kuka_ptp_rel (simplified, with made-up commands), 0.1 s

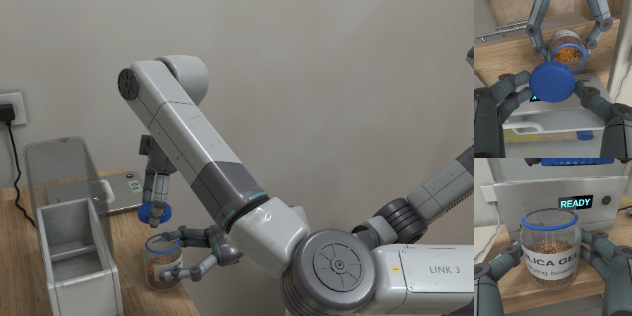R joints 61 -16 -59 74 -24 -39 140, 729 294 44, 81 58 -13, 58 -81 1, 60, tips 0 -41 145, 12 36 146, -12 37 146. L joints 112 34 -58 63 -116 112 142, 750 283 143, 20 11 -97, -52 85 -1, 51, tips 0 34 145, 12 -35 146, -12 -33 146. Torso joints 104. Camera 344 934 613, 32 -84 -44, -93 -36 0

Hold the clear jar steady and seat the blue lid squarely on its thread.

R: PTP_REL {A1 -0.09, A2 0.00, A3 0.00, A4 -0.17, A5 -0.08, A6 0.16, A7 0.09}
R: GRIP(45.4)
L: PTP_REL {A1 -0.05, A2 1.78, A3 -2.03, A4 1.77, A5 1.83, A6 -1.36, A7 0.81}
L: GRIP(36.0)
L: SET_thumb({thumb_x 0.0, thumb_y -1.4, thumb_z 0.0})
L: SET_middle({middle_x 0.0, middle_y 0.9, middle_z 0.7})
